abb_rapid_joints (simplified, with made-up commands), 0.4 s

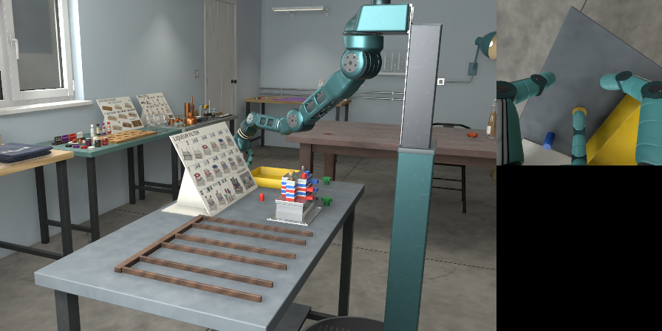R joints 29 45 46 18 -48 142, 632 -291 838, 8 -15 -99, -100 1 -8, 65, tips 0 -44 151, 34 20 147, -34 20 147. Torso joints 672. Base. Camera -159 1620 1316, 36 -91 -22, -93 -37 1
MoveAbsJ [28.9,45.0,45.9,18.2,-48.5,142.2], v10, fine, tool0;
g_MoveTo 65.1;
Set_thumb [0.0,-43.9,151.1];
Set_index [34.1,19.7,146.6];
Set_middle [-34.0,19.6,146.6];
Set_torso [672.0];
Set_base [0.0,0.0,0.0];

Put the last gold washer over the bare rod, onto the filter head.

MoveAbsJ [28.7,44.0,50.0,17.7,-52.9,144.3], v50, fine, tool0;
g_MoveTo 34.5;
Set_thumb [0.0,-27.8,136.5];
Set_index [20.6,11.9,136.4];
Set_middle [-20.5,11.9,136.4];
